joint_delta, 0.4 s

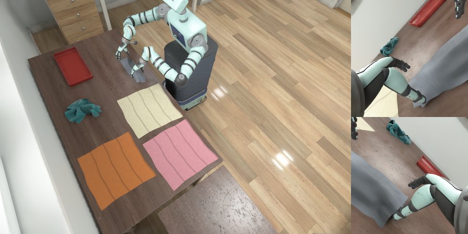R joints 71 49 -38 115 83 -115 103, 576 -121 858, 0 10 -100, 100 0 0, 77, tips 13 -6 105, 17 81 107, 3 85 106. L joints 82 49 -51 114 84 -112 111, 567 87 857, 0 -5 -100, -100 0 0, 78, tips 13 6 104, 18 -85 105, 3 -85 105. Torso joints 121. Base. Camera 942 1040 1965, -31 -38 -87, -82 56 5

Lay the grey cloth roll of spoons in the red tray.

R504477468486469488507501t500500500i500504499m500500500 L480496494501471516493499t500499500i500501500m500500500 B500500500
